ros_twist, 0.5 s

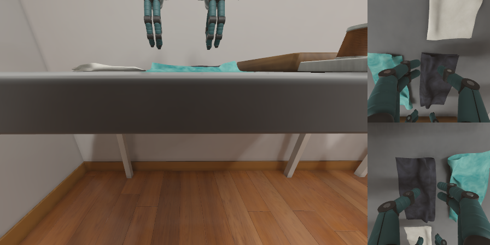R 626 -84 84, 3 0 -100, -100 -3 -3, 34, tips 0 -26 146, 12 25 147, -12 25 147. L 628 84 86, 3 -1 -100, 100 2 3, 34, tips 0 26 146, 12 -25 146, -12 -25 147. Base. Head 0 23. Camera 176 1 3, 92 0 -39, 0 -100 0

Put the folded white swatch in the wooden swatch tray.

right_twist: {linear: {x: 0.000, y: 0.000, z: 0.000}, angular: {x: 0.00, y: 0.00, z: 0.00}}
right_gripper: {position: 0.034}
right_thumb: {thumb_x: 0.000, thumb_y: 0.000, thumb_z: 0.000}
right_index: {index_x: 0.000, index_y: 0.000, index_z: 0.000}
right_middle: {middle_x: 0.000, middle_y: 0.000, middle_z: 0.000}
left_twist: {linear: {x: 0.000, y: 0.000, z: 0.000}, angular: {x: 0.00, y: 0.00, z: 0.00}}
left_gripper: {position: 0.034}
left_thumb: {thumb_x: 0.000, thumb_y: 0.000, thumb_z: 0.000}
left_index: {index_x: 0.000, index_y: 0.000, index_z: 0.000}
left_middle: {middle_x: 0.000, middle_y: 0.000, middle_z: 0.000}
cmd_vel: {linear: {x: 0.000, y: 0.166}, angular: {z: 0.007}}
head: {pan: 0.00, tilt: 0.00}
